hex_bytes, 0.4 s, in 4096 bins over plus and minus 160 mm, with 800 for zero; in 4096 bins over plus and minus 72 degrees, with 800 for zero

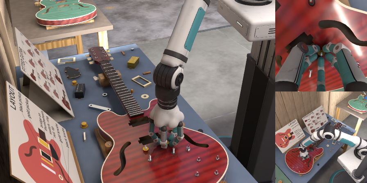R 73 719 764, 0 100 0, 36 0 -93, 21, tips 0 -19 147, 18 -6 147, 11 15 146, -11 15 147, -18 -5 147. Base. Camera 802, -2 56 83, 100 3 0

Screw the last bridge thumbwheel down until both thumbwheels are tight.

80C7FF82C80B8052FDDD1800800800800800800800800800800800800800800800800800800
